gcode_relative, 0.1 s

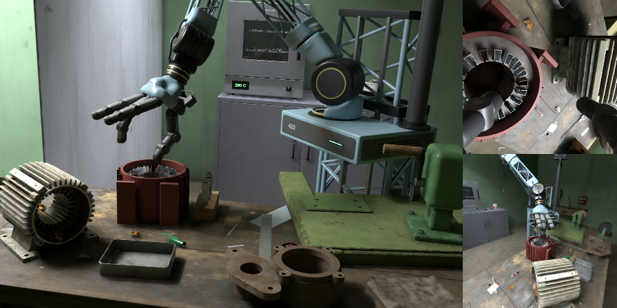R 688 31 183, 52 11 -85, 83 16 53, 90, tips 0 -58 176, 30 125 157, 0 56 178, -30 125 157. Camera 1069 1130 505, -48 -83 -28, -87 49 5

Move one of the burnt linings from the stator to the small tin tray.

G91 G1 X-0.2 Y0.4 Z-10.2
